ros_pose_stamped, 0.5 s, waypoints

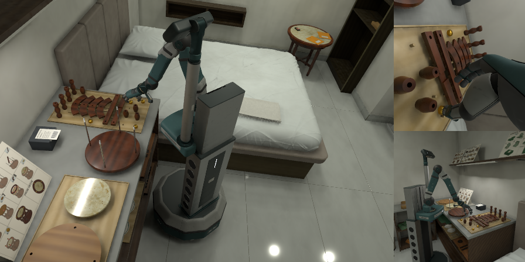R 448 186 911, 40 -24 -88, 52 86 0, 50, tips 15 14 124, 24 79 125, 6 80 125. Base. Camera -781 835 2048, 49 -51 -71, -63 -77 11
pose: {position: {x: 0.4476, y: 0.1858, z: 0.9105}, orientation: {x: 0.260, y: 0.935, z: -0.065, w: 0.232}}
gripper: {position: 0.0503}
thumb: {thumb_x: 0.0153, thumb_y: 0.0142, thumb_z: 0.1243}
index: {index_x: 0.0237, index_y: 0.0794, index_z: 0.1255}
middle: {middle_x: 0.0060, middle_y: 0.0796, middle_z: 0.1251}
base: {forward: 0.0000, left: 0.0000, turn_left: 0.000}

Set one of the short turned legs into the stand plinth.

pose: {position: {x: 0.4638, y: 0.1635, z: 0.8359}, orientation: {x: 0.287, y: 0.927, z: -0.072, w: 0.230}}
gripper: {position: 0.0507}
thumb: {thumb_x: 0.0154, thumb_y: 0.0138, thumb_z: 0.1243}
index: {index_x: 0.0236, index_y: 0.0796, index_z: 0.1255}
middle: {middle_x: 0.0060, middle_y: 0.0798, middle_z: 0.1250}
base: {forward: 0.0001, left: 0.0000, turn_left: 0.000}
